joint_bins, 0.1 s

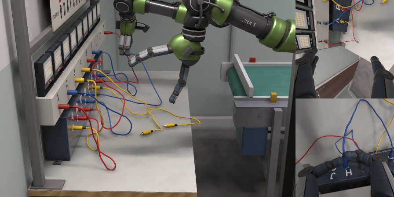R joints 6 9 94 -37 -97 -95, 524 -327 160, 8 4 -100, 11 99 5, 4, tips 0 -11 126, 12 8 130, -12 11 129. L joints 6 -26 140 0 -109 0, 389 252 261, 71 7 -70, -70 -7 -71, 126, tips 0 75 145, 12 -74 147, -12 -74 147. Torso joints 733. Base. Camera 336 1356 645, 6 -93 -37, -100 -6 -2

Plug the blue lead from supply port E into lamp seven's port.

127 136 121 128 131 120 0 128 128 128 128 128 128 128 128 128 128 128 128 128 128 128 255 128 128 128 128 128 128 128 128 128 128 128 128 128
